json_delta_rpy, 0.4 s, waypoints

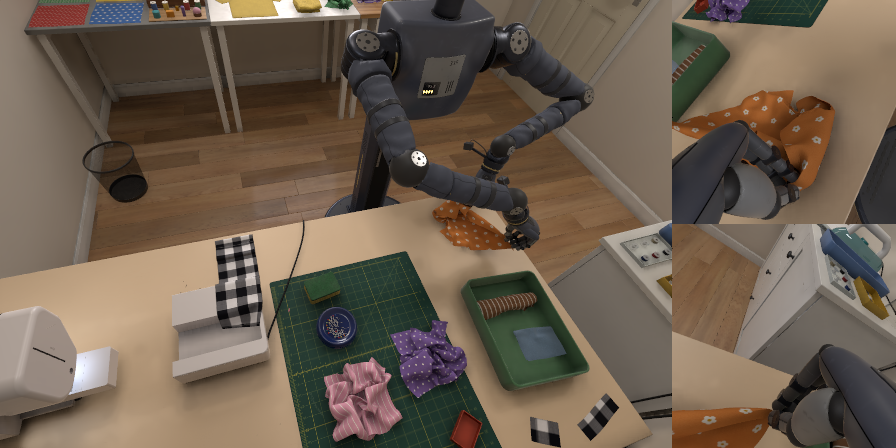R 498 189 841, 0 0 -100, 29 96 0, 0, tips 15 36 125, 17 49 125, 4 49 125, -12 47 122, -28 49 109. L 284 156 796, -26 1 -97, -82 52 22, 0, tips 15 -38 125, 22 -52 126, 4 -52 126, -13 -47 122, -28 -49 109. Base. Camera 874 -573 1677, -54 23 -81, 28 96 8

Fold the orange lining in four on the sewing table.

{"right": {"position": {"x": 1.8, "y": -8.2, "z": 12.1}, "rotation": {"roll": 0.1, "pitch": 0.7, "yaw": 1.8}, "thumb": {"thumb_x": 2.4, "thumb_y": 24.8, "thumb_z": -10.0}, "index": {"index_x": 2.2, "index_y": -12.8, "index_z": -4.9}, "middle": {"middle_x": 0.4, "middle_y": -5.6, "middle_z": -3.0}, "ring": {"ring_x": 0.0, "ring_y": 0.2, "ring_z": 0.0}, "little": {"little_x": 0.3, "little_y": 0.4, "little_z": 0.0}}, "left": {"position": {"x": -1.2, "y": -0.5, "z": -0.4}, "rotation": {"roll": 0.0, "pitch": 0.2, "yaw": -0.1}, "grip": 0.26, "thumb": {"thumb_x": 0.0, "thumb_y": 13.5, "thumb_z": -0.8}, "index": {"index_x": -1.2, "index_y": -17.4, "index_z": -0.4}, "middle": {"middle_x": -0.1, "middle_y": -15.9, "middle_z": -1.0}, "ring": {"ring_x": -0.5, "ring_y": -20.4, "ring_z": -0.1}, "little": {"little_x": -1.1, "little_y": -22.8, "little_z": 1.0}}, "base": {"forward": -0.1, "left": 0.0, "turn_left": 0.0}}
